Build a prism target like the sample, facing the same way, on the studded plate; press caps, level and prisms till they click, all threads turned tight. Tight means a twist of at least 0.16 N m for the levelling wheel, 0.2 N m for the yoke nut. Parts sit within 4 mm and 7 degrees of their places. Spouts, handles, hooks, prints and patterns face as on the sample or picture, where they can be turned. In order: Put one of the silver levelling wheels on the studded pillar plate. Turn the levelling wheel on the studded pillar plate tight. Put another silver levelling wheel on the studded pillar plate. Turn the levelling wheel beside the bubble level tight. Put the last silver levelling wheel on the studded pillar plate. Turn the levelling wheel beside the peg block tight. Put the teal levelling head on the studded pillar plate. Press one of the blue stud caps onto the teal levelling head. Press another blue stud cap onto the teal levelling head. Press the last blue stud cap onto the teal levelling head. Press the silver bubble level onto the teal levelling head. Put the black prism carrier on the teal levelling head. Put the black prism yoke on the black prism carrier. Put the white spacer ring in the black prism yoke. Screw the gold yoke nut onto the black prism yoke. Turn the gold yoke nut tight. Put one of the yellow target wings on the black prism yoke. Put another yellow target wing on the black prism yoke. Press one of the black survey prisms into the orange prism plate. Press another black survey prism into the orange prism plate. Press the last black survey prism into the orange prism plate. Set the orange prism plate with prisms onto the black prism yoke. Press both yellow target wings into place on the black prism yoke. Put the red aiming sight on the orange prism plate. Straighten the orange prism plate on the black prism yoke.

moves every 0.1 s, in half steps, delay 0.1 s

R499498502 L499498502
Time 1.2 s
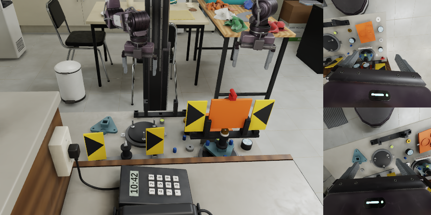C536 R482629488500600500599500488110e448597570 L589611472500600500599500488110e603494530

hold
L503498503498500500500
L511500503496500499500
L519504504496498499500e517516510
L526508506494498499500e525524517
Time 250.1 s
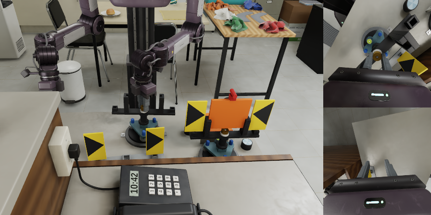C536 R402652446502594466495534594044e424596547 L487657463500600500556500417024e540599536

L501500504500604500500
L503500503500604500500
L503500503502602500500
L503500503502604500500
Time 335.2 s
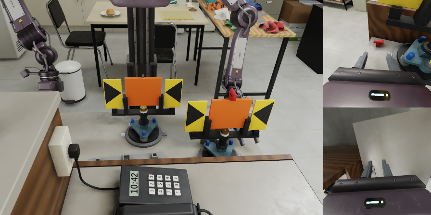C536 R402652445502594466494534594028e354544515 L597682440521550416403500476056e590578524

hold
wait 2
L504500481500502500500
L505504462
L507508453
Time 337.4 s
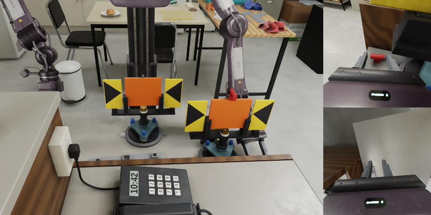C536 R402652445502594466494534594028e354544515 L601687421520550416403500477056e577585512

hold
L500498500500500500460
L500498502500500500490
L498494511500500500490
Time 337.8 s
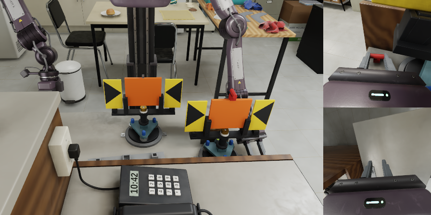C536 R402652445502594466494534594028e354544515 L601687421520550415403500477039e577585512

L494488524500500500490
L491484537
L491484547
L490486552
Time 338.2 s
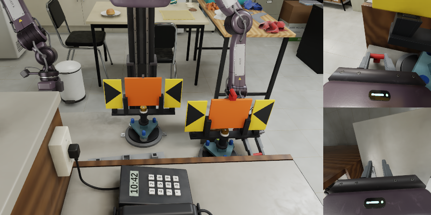C536 R402652445502594466494534594028e354544515 L600684427520550416403500477039e583582516

L488486550
L489486546
L489490540
L492494527
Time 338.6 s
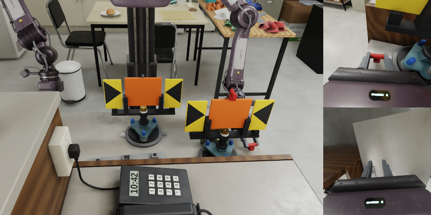C536 R402652446502594466494534594028e354544515 L597682437520550416403500477039e590578522

L497496513
hold
hold
hold
L500474500
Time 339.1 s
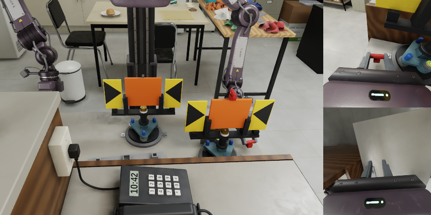C536 R402652445502594466494534594028e354545515 L596681440520550416403500477039e591577524

L500448502
L500422502e553434506
L498402500
L498392500502502500500
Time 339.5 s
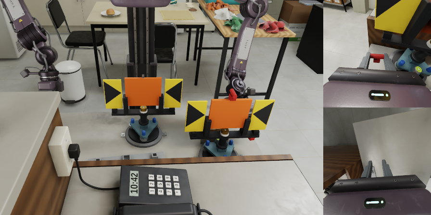C536 R402652445502594466494534594028e354544515 L596668440520550416403500477039e599568526

L492390502504506499500
L468398506512516497500
L443408512519524495500
L424416516523532494500
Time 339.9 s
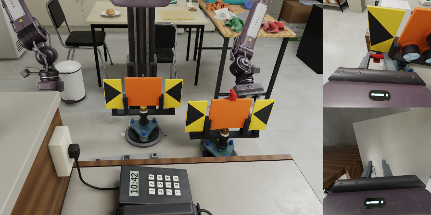C536 R402652446502594466494534594028e354544515 L592645441514556418401504485039e610547530

L413426521526538496500
L403434524524542496500
L398440523522546499500
L397444523521552501500
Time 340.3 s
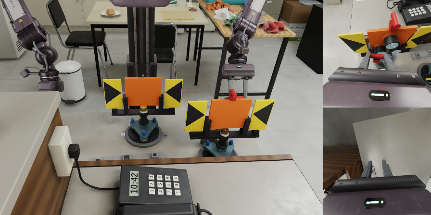C536 R402652446502594466494534594028e354544515 L572629445494569428401508515039e613528535

L395446524519556502500
L391448525515558504500
L389450525512560507500
L387454525509560510500
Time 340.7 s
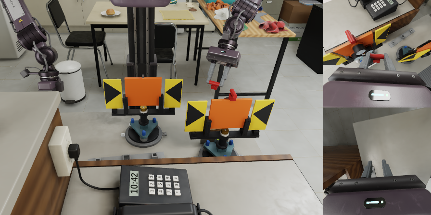C536 R402652445502594466494534594028e354544515 L548617450466577447417502555039e613522536

L387458525503558514500
L385460526498558519500
L385460526495556522500
L385466526491550523500
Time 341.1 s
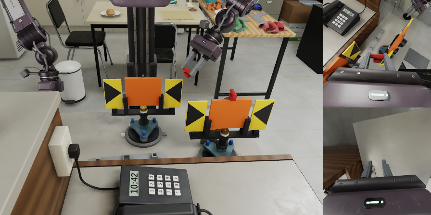C536 R402652445502594466494534594028e354544515 L523608455438572469450494586039e613529531

L385472528489544523500e484558444
L385478528489540523500e480562443
L391488525487534522500
L411508522488526519500
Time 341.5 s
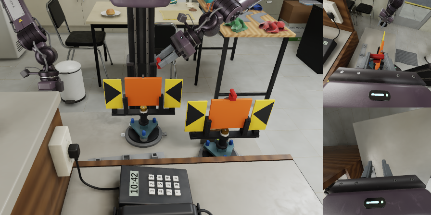C536 R402652445502594466494534594028e354544515 L497602461420558488482496598039e610543519

L436524518491518514500
L467528510496510509500
L493524504499504504500
L503512503
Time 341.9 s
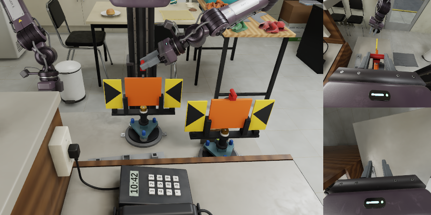C536 R401652445502594466494534594028e354544515 L485607463413550495495500600039e604554512

hold
hold
hold
L501510504
L503522505498500500500
